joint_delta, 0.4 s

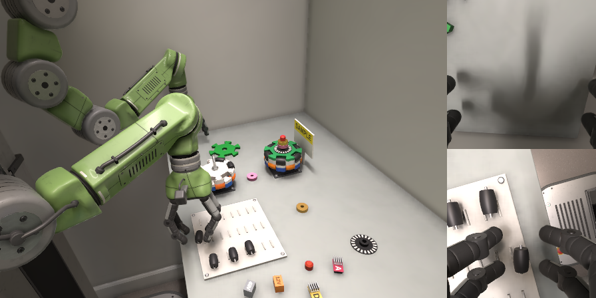R joints -36 -54 81 71 115 141 -7, 295 -88 47, -5 -24 -97, -97 24 0, 33, tips 18 -25 147, 18 24 146, -18 25 147, -18 -25 147. L joints 37 -25 46 91 122 146 87, 336 390 41, 0 0 -100, -100 -5 0, 122, tips 18 69 147, 18 -69 147, -18 -68 147, -18 69 147. Torso joints 724. Base. Camera 293 -544 513, 15 85 -51, 97 -24 -10

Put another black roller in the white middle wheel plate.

R503521464501519474518480t500512500i500489500m500488500r500512500 L500500500500500500500499t500499500i500501500m500500500r500500500 B500500500
